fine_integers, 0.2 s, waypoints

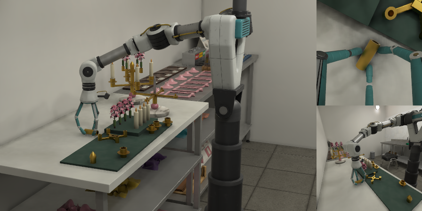R 671 -70 14, 0 0 -100, 2 100 0, 39, tips 0 -24 200, 23 13 199, -23 14 199. Base. Camera -466 1800 728, 38 -89 -26, -92 -39 0
67065,-6966,1351,-355,-31401,-55,3913,0,-2404,19973,2313,1338,19941,-2337,1378,19929,0,0,0

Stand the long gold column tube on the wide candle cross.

67072,-6969,1362,-356,-31402,-55,3013,0,-1808,19973,1911,1137,19941,-1934,1127,19929,0,16,0
